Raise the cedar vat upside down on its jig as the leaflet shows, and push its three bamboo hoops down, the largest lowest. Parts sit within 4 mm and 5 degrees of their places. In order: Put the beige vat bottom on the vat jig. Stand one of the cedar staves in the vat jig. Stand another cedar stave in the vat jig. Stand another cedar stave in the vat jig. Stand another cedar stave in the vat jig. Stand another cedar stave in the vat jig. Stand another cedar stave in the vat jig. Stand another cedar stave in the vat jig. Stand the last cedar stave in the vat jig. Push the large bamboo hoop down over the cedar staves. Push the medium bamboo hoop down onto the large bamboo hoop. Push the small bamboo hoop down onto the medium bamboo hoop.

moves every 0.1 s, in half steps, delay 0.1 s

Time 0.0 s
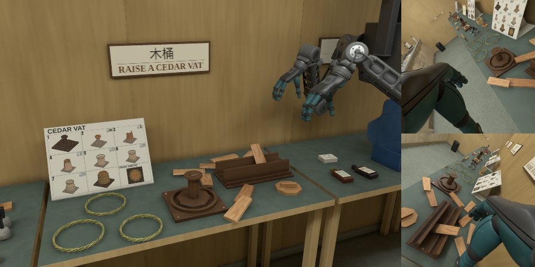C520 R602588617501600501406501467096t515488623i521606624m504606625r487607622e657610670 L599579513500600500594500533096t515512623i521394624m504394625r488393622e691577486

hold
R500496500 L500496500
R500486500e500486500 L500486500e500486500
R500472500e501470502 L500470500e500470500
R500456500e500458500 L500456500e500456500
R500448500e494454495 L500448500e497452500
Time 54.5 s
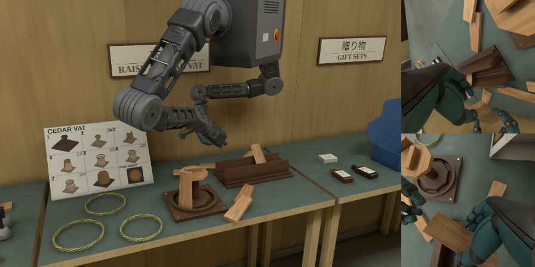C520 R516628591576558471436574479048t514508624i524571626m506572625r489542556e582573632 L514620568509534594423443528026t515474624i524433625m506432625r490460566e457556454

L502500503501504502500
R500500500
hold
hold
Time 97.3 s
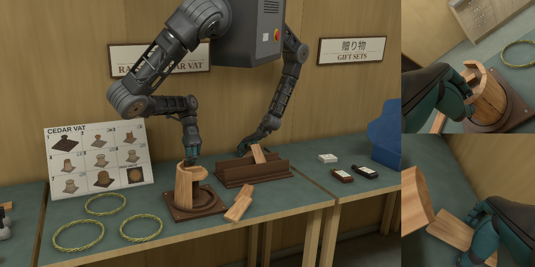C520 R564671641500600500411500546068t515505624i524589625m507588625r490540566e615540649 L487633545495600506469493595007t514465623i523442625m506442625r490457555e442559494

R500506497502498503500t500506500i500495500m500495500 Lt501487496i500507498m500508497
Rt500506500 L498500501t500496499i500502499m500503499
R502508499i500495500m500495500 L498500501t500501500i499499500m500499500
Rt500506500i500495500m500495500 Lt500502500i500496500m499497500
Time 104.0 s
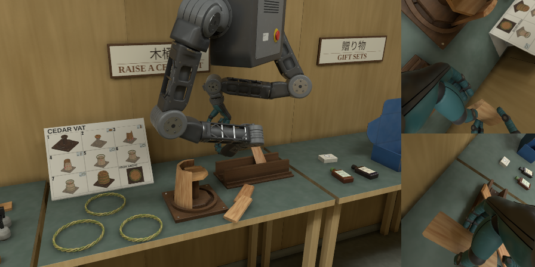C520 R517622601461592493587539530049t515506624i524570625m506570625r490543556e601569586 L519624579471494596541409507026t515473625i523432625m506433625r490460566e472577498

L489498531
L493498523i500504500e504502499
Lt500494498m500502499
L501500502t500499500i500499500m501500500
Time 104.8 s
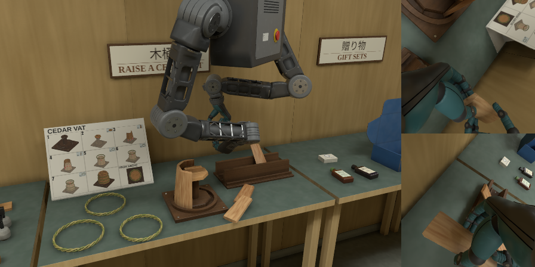C520 R517622601461592493587539530049t515506624i524570625m506570625r490543556e601569586 L518624584472494596541409507012t515467624i524439625m506440625r490460566e473577498

Lt500501500i500501500m501500500
Lt501492497i499503499m500504498r500500499
Lt502482493i499507497m499507496r500500497
Lt503476491i498510496m499510495
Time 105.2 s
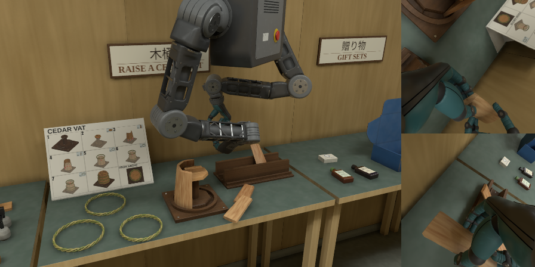C520 R517622601461592493587539530049t515506624i524570625m506570625r490543556e601569586 L518624584472494596541409507009t515465624i523441625m507441625r490460565e473577498

Lt502478491r500500497
Li498510496m499511495r500500497
Lr500500497
Lt503479492r500500497
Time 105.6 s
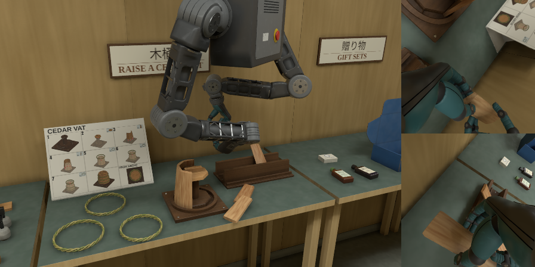C520 R517622601461592493587539530049t515506624i524570625m506570625r490543556e601569586 L518624584471494596541409507007t515464623i523441625m506441624r490460561e473577498

Lr500499497
hold
Rt501510500i499494499m500496499
Rt500503500i500498500m500498500 Lr500499498
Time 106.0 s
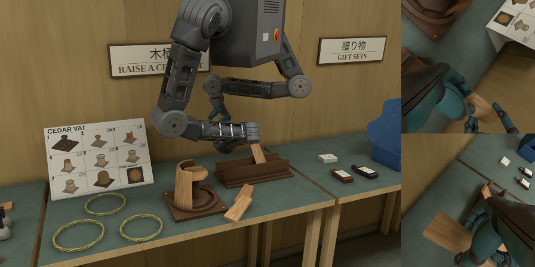C520 R517622601461592493587539530049t515506624i524571626m506570625r490543556e601569586 L518624584471494596541409507008t515464624i523441625m506441624r490459557e473577498

Rt500499500i500501500m500501500
Rt500497500i500503500m500503500
Rt500495500i500505500m500505500 Li499511496r500499499
Rt500487500i500522500m500523500r500498504
Rt500493500m500520500r500499505
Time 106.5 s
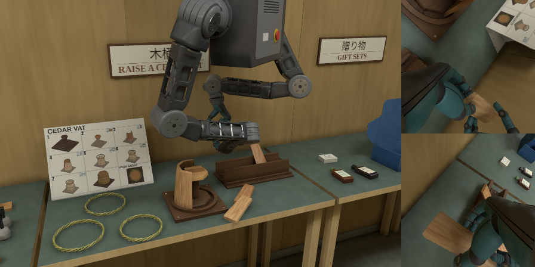C520 R517622601461592493587539530059t515501624i524575626m506575626r490543556e601569586 L518624584471494596541409507007t515464624i523441625m505442624r490458556e473577498

Rt500501500r500499505
Rt500502500i499507499m500508499r500499506
R504492502
R508484501r500499504
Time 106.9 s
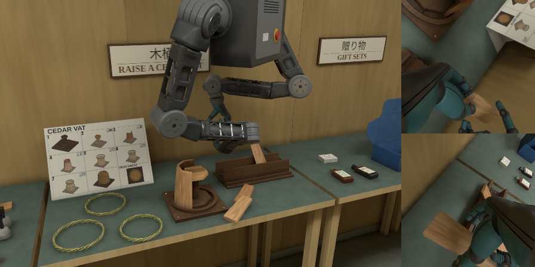C520 R517622601461592493587539530083t515497625i524595625m506595625r490541564e602569586 L518624584472494596541409507007t515464624i524441625m505442624r490457556e473577498

R512472503m500501500
R515466503t500504500i500494500m500494500
R520472513m500494500 L496496495497506500500
R523482523t500504500i500494500m500495500 L491488489492514499500
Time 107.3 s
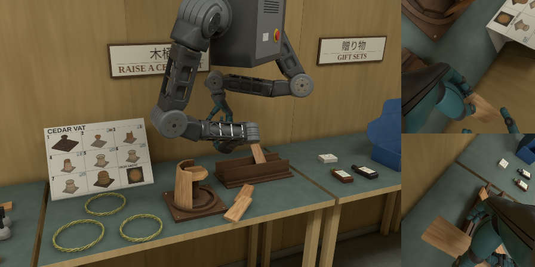C520 R520616602461592493587539530077t515499625i523592625m506592625r490540566e604567585 L518624584473495596541409507007t515464624i524441625m505442624r490457556e472577498

R528484536t500504500m500497500 L483478478486526498500
R535480546t500502500i500499500m500499500 L478470469480538497500
R534482544t500504500i500497500m500497500r500500499e529484518 L474464462476546496500
R524488532t500502500i501500500m500499500r500500499e522488516 L472460461475550497500t501479491m500509496e397430451
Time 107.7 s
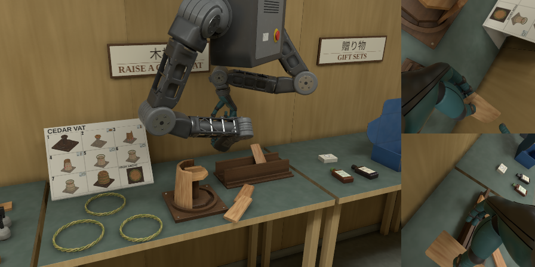C520 R526612610461592493587540530071t515503625i523589625m506590625r490540566e610564588 L515619578496508600541409509007t515464624i524441625m505442624r490457556e456569492

R512494519t500503500i500498500m500498500e510494510 L471458462475550497500e406424444
Rt500500499i500501500m500501500r500500501e502498503 L472460461473550498500e410414456
Rt500499500r500500501 L474462462472550496500
Rt500499500 L474466467472546496500
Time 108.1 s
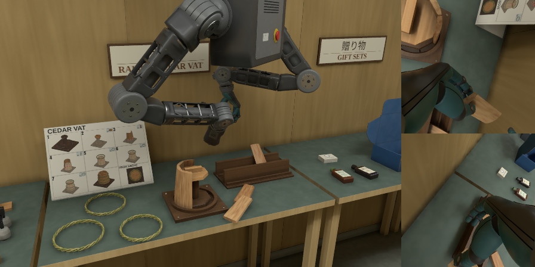C520 R528611613461592493587540530068t515505624i524588625m506589625r490540566e612563589 L511612571526524593542410511007t515464624i524441625m506441625r490457556e437552484

L477478467466532498500
L481492469461518505500
L485508471453502511500
L486520473448490515500
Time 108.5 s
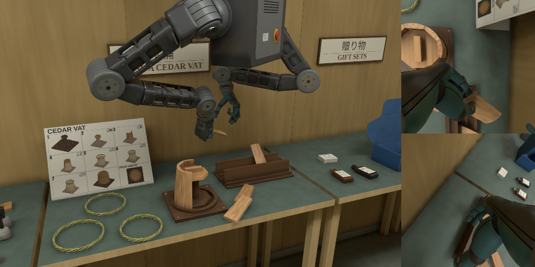C520 R528611613461592493587540530070t515504624i524589625m506590625r490540566e612563589 L507609564543545578546414524007t515464623i524441625m506441625r490457556e428540489

L488526474448484517500
L488528474446484519500
L489528476446484519500
L487528477446482519500e526526576
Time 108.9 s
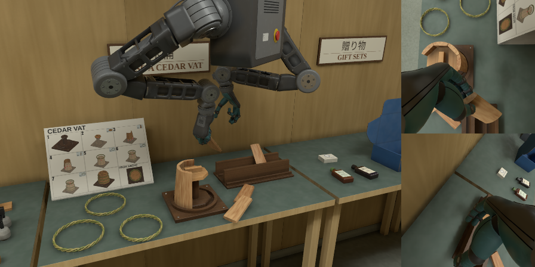C520 R528611613461592493587539530070t515504624i524589625m506590625r490540566e611563589 L504616557528578557550438560007t515464623i524441625m506441625r490457556e430544502

L487530477446482519500
L487528480447482520500
L490528480449484519500
L489526483452486517500e532522548
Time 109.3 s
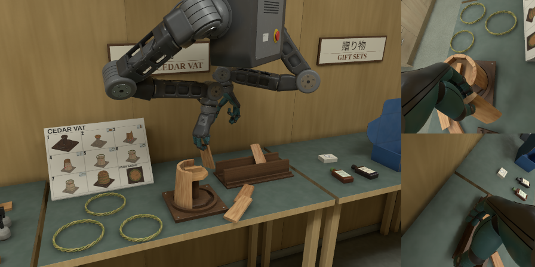C520 R528611613461592493587539530070t515504624i524589625m506590625r490540566e611563589 L501621552514594531548466581007t515464623i524441625m506441625r490457556e436550514

L492520486464488512500e525512539
L494512492476492508500
L498506494488496504500
hold
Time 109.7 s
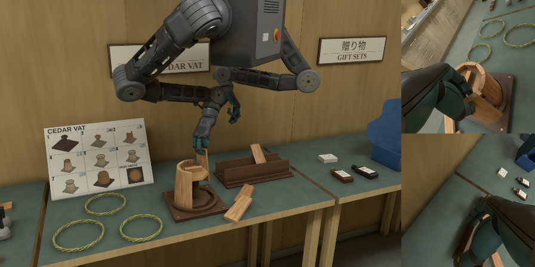C520 R528611613461592493587539530070t515504624i524589625m506590625r490540566e611563589 L500625548505599509544489589007t515464623i524441625m506441625r490457556e440552520

hold
hold
L498504497498500501500
L497508492
L496512488496500501500
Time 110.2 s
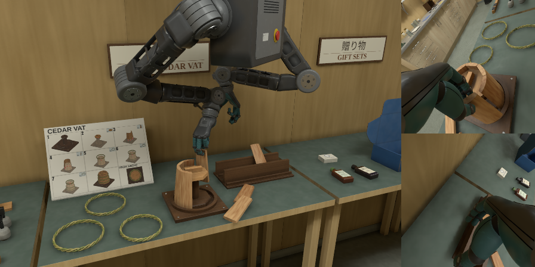C520 R528611613461592493587539530070t515504624i524589625m506590625r490540566e612563589 L499626547504600508544491590007t515464623i524441625m506441625r490457556e440552520

L496514485494500502500
L496516488494500502500
L497516490
L496512495
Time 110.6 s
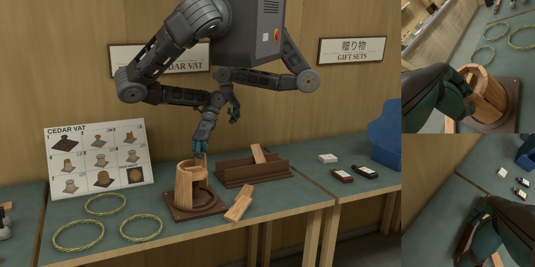C520 R528611613461592493587539530070t515504624i524589625m506590625r490540566e612563589 L499629545503600505544494590007t515464623i524441625m506441625r490457556e440553519

L498506497
L500502500
hold
hold
